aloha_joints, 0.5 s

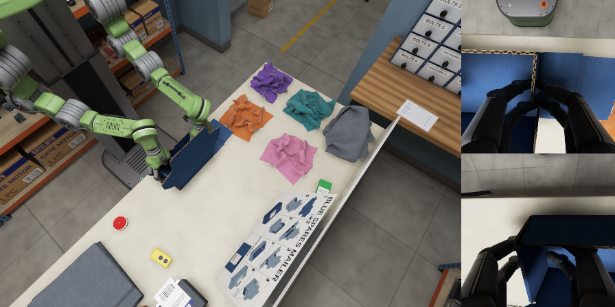R joints -21 -15 76 43 28 -117 -32, 532 -79 829, 20 -12 -97, 2 99 -12, 30, tips 19 -23 146, 18 23 146, -18 23 147, -18 -22 147. L joints -7 3 69 28 48 -127 -37, 554 124 826, -4 -5 -100, 0 100 -5, 0, tips 19 2 144, 18 -12 145, -18 -6 142, -18 8 143. Torso joints 661. Base. Camera 1012 -211 1806, -30 34 -89, 78 63 -2
[-0.126, 0.048, 1.208, 0.485, 0.842, -2.213, -0.654, 0.00, 0.019, 0.002, 0.144, 0.018, -0.012, 0.145, -0.018, -0.006, 0.142, -0.018, 0.008, 0.143, -0.358, -0.262, 1.332, 0.743, 0.495, -2.037, -0.550, 0.24, 0.019, -0.023, 0.146, 0.018, 0.023, 0.146, -0.018, 0.023, 0.147, -0.018, -0.022, 0.147, 0.661, 0.000, 0.000, 0.000]

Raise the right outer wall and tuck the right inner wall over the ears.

[-0.126, 0.049, 1.200, 0.482, 0.839, -2.210, -0.657, 0.00, 0.019, -0.008, 0.139, 0.018, 0.001, 0.140, -0.018, 0.005, 0.137, -0.018, -0.002, 0.139, -0.362, -0.261, 1.331, 0.743, 0.487, -2.040, -0.547, 0.20, 0.019, -0.018, 0.146, 0.018, 0.023, 0.147, -0.018, 0.018, 0.147, -0.018, -0.018, 0.147, 0.661, 0.000, 0.000, 0.000]
